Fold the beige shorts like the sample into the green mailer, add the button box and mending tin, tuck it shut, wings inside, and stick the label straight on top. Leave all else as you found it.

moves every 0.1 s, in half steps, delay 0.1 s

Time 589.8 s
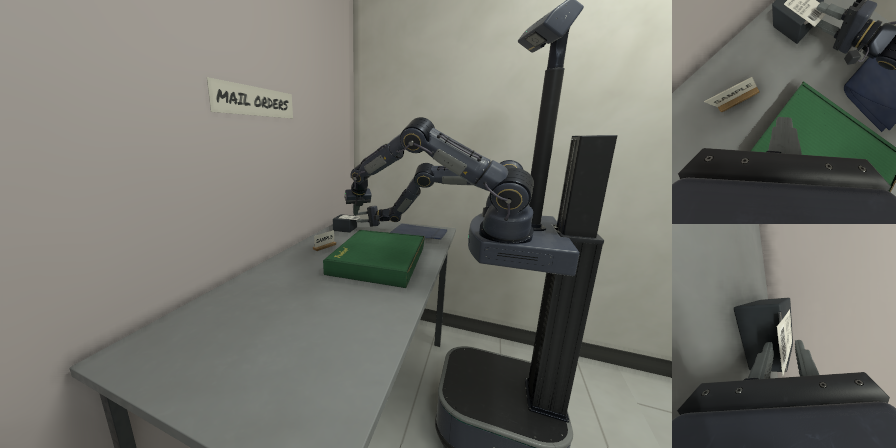C515 R527612685411517541484402507031e605544613 L521585600492585552599499516000e569499513

hold
R502496500500500500469
hold
hold
hold
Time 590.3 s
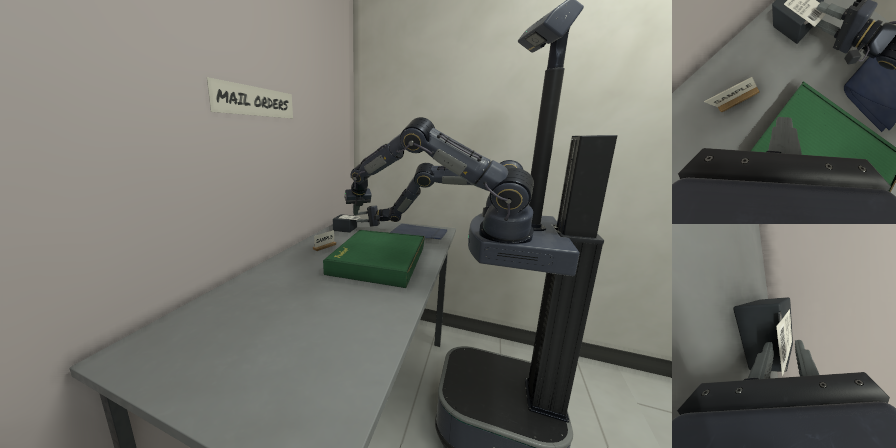C515 R527612685411518541484402507029e605544614 L521585600492585552599499516000e569499513

R501498498
hold
hold
hold
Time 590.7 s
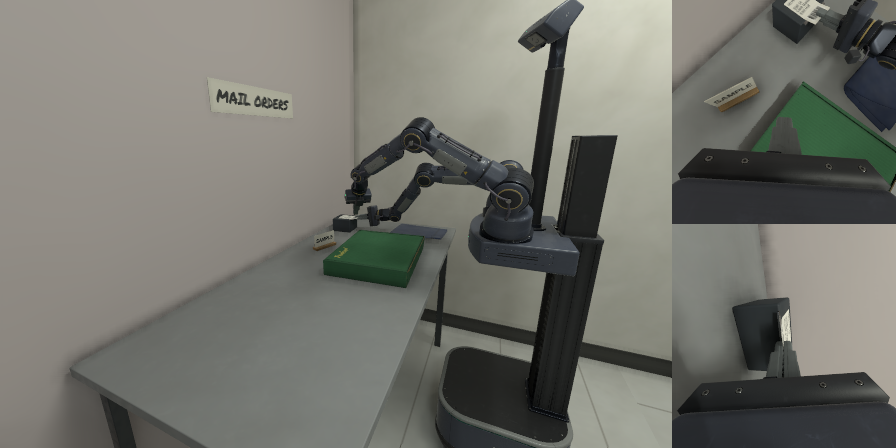C515 R527612685411517541485401507000e605544614 L521585600492585552599499516000e569499513

hold
hold
R503500497
R505498497
R509496494
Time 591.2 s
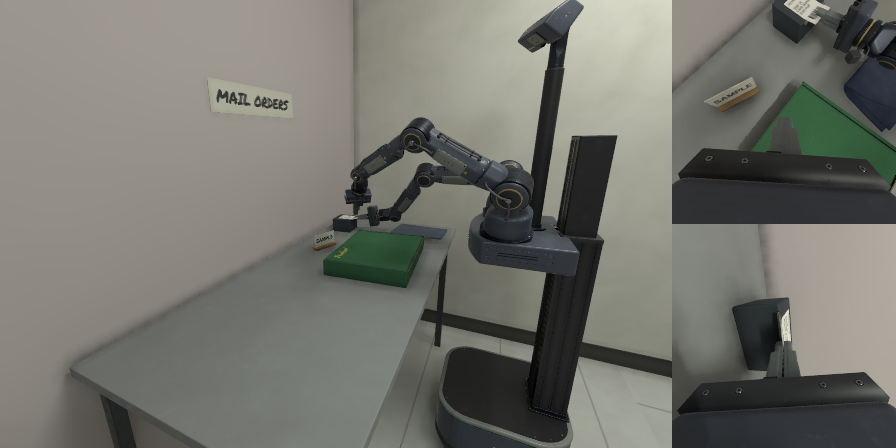C515 R527612685411517541485401507000e605544613 L521585600492585552599499516000e568499513

R513494493
R513490493
R509490494
R509490494
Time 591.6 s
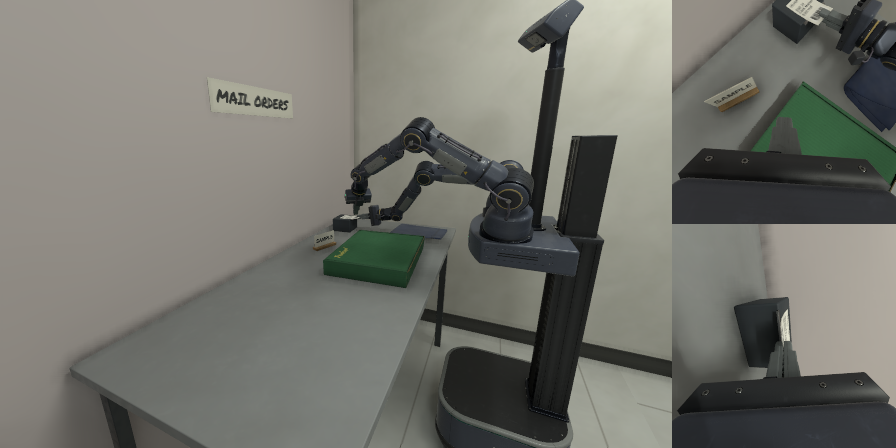C515 R529610684411518541484402507000e604541612 L521585600492585552599499516000e569499513

R511492495
R511492495
R509490496
R509490494
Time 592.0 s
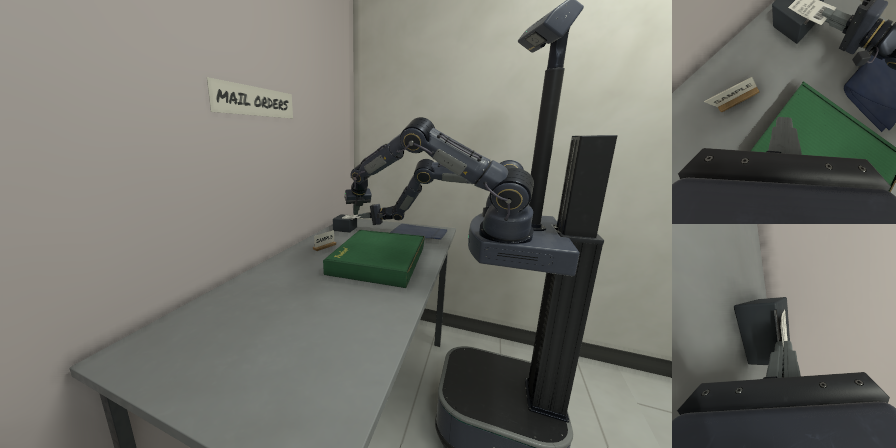C515 R531609683411517541484402507000e604539612 L521585600492585552599499516000e569499513

R511492493
R509490494
R509490496
R509490496
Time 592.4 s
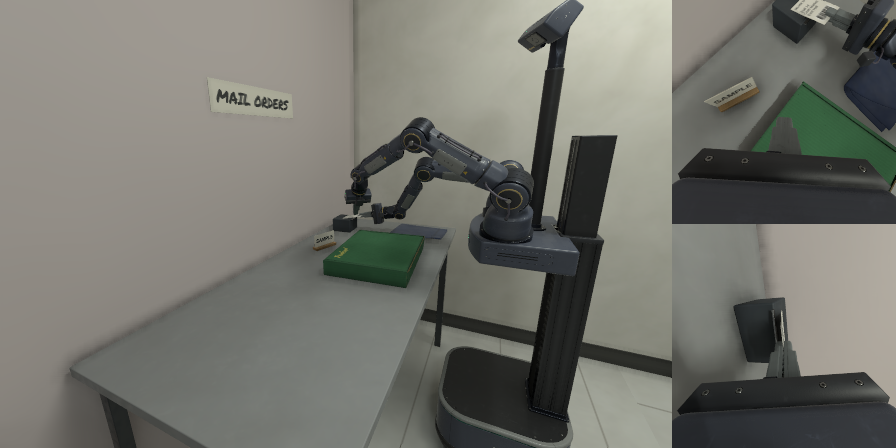C515 R533608682411518541484402507000e604537611 L521585600492585552599499516000e569499513

R509492496
R509492496
R509490496
R509490496
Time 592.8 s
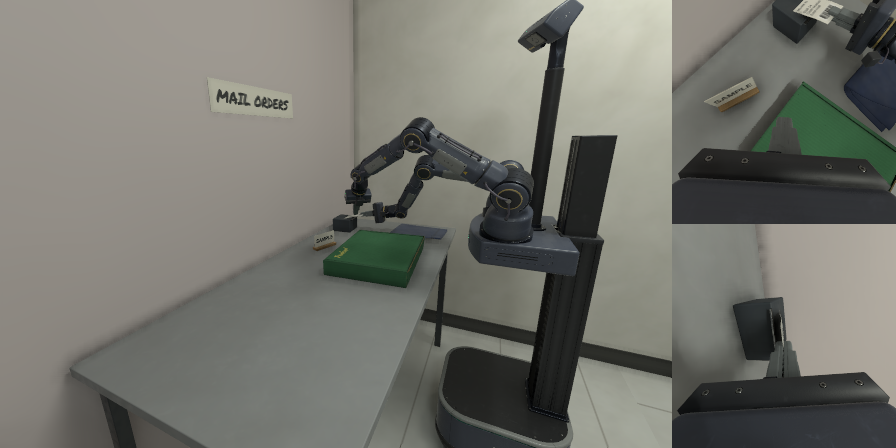C515 R535606681411518541484402507000e604534610 L521585600492585552599499516000e569499513

R509490494
R509492494
R509492496
hold
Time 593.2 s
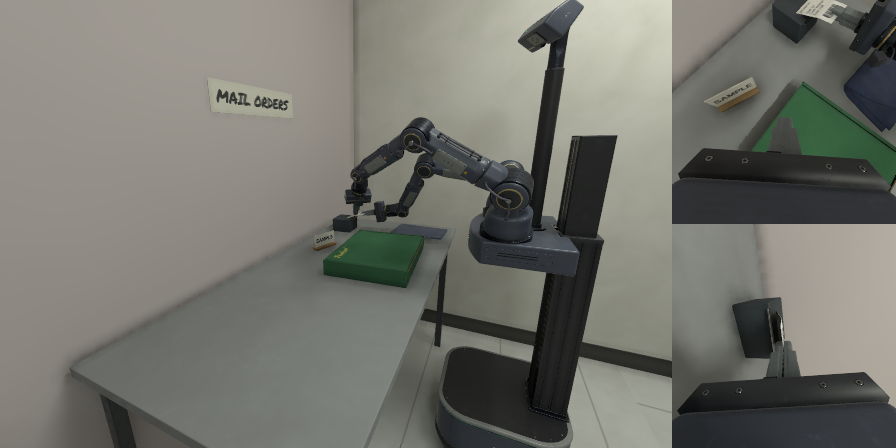C515 R536604681411518541484402507000e604532610 L521585600492585552599499516000e569499513

hold
R503496497
R508482492
R513464487
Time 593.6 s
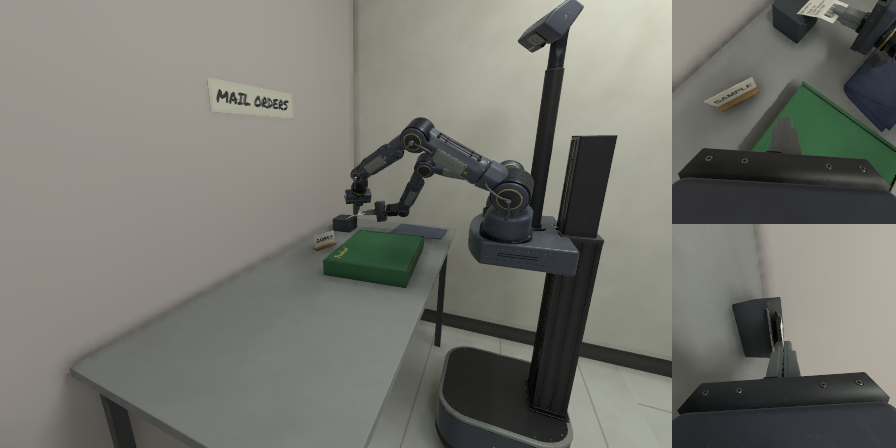C515 R537603680411518541484402507000e604531609 L521585600492585552599499516000e569499513

R519452477
R521452468
R520464464500500498500e499462469
R518482463e497474470
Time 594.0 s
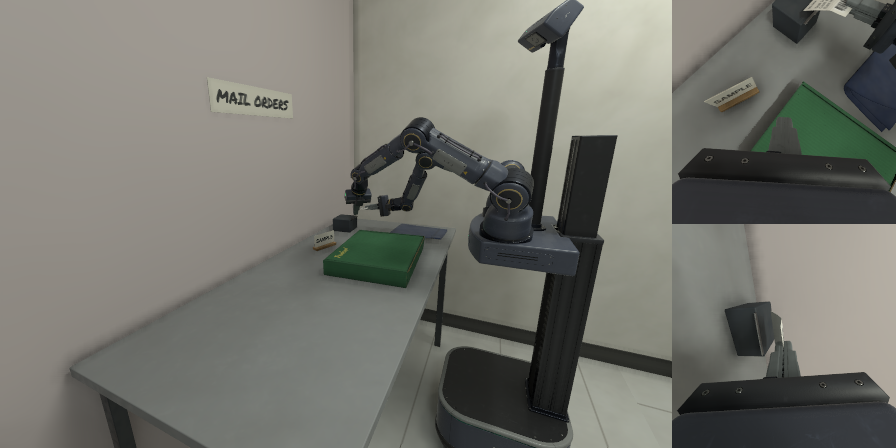C515 R541594675411518541484402507000e604522606 L521585600492585552599499516000e569499513

R513490458497500497500e497478470
R509492453497500497500
R508492447499500496500
R505492443499500496500
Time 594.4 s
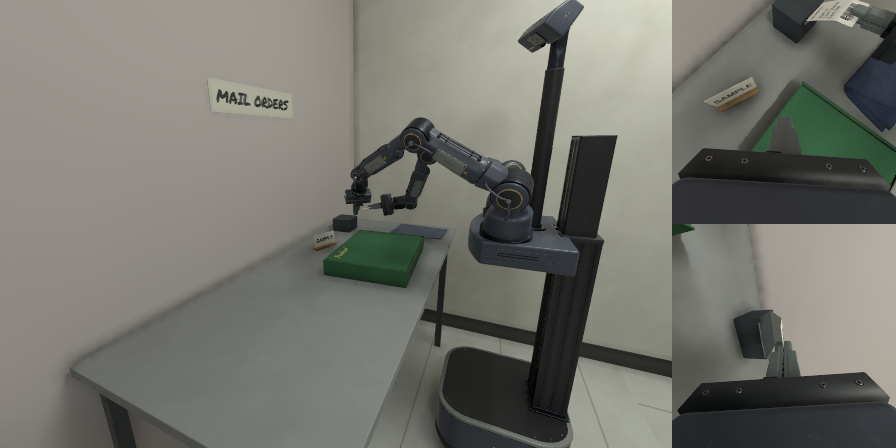C515 R544592664411521541481402509000e604515596 L521585600492585552599499516000e568500513

R500494438497500497500
R497494435497502497500
R493494428497502495500
R492496424499500494500
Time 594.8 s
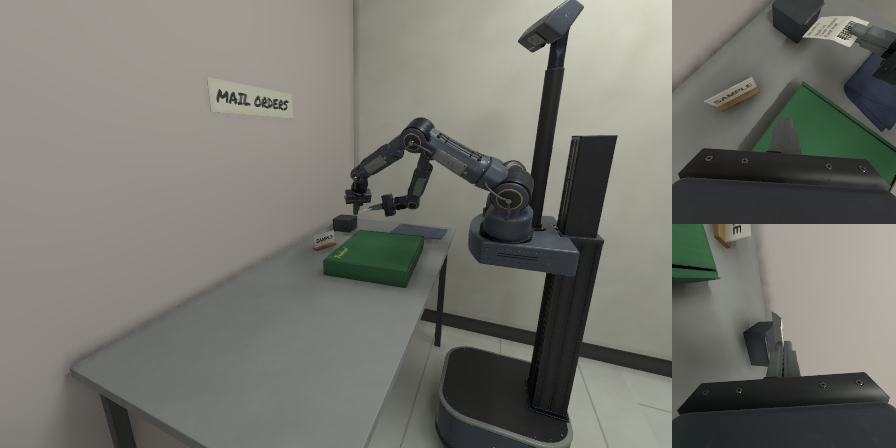C515 R543591650413525542477403511000e604509585 L521585600492585552599499516000e569500514

R490496420499500496500
R485498417497500497500
R481498410497500497500
R480498414499502496500
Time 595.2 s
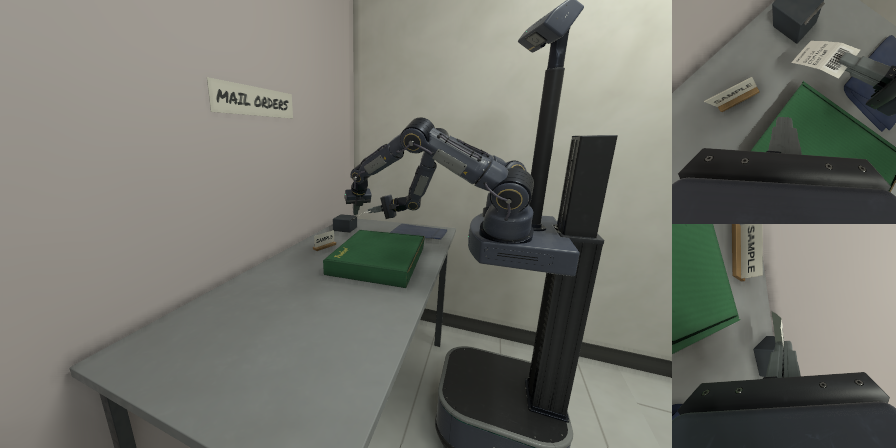C515 R539591631413529541474404513000e605506572 L521585600492585552599499516000e568500514

R483500428499500496500
R488500447
R494498475500500498500
R498498492
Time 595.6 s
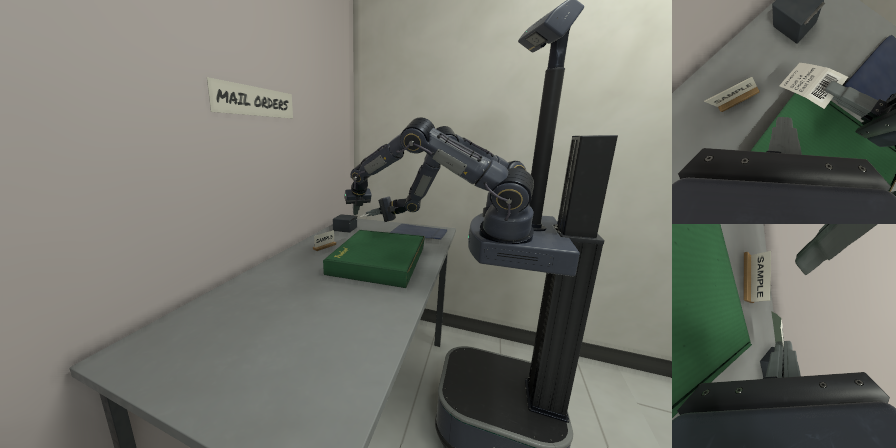C515 R536591620414530541472405513000e607505563 L521585600492585552599499516000e568500514

hold
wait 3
R502498501
hold
hold
